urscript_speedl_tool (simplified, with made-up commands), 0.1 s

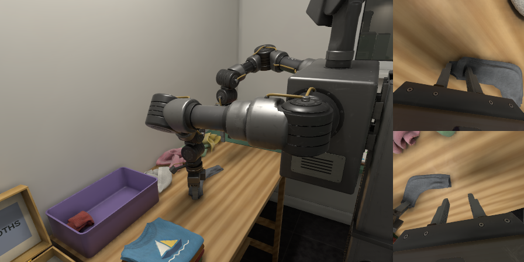R 125 499 1147, 0 100 0, 69 0 73, 45. L -31 646 911, 0 100 7, 6 -7 100, 34. Base. Camera 662, -2 37 93, 100 4 0

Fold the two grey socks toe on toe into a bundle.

right: speedl(in_tool([0.000, 0.000, 0.000, 0.00, 0.00, 0.00]), a=5)
right: rq_move(151)
left: speedl(in_tool([-0.001, 0.017, 0.003, 0.00, 0.00, 0.00]), a=5)
left: rq_move(184)
set_base([0.000, 0.000, 0.00])
